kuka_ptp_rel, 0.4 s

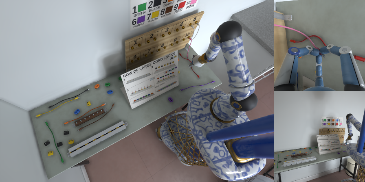R joints -17 48 -29 128 136 24 59, 499 -76 42, 40 -8 -91, -89 20 -41, 6, tips 0 -9 131, 11 4 133, -11 5 133. Torso joints 586. Base. Camera -18 605 1016, 38 -16 -91, -29 -96 4

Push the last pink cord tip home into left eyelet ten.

PTP_REL {A1 7.89, A2 -1.65, A3 1.71, A4 -3.29, A5 -9.15, A6 11.35, A7 -3.08}
GRIP(0.0)
SET_thumb({thumb_x 0.0, thumb_y -0.1, thumb_z -1.6})
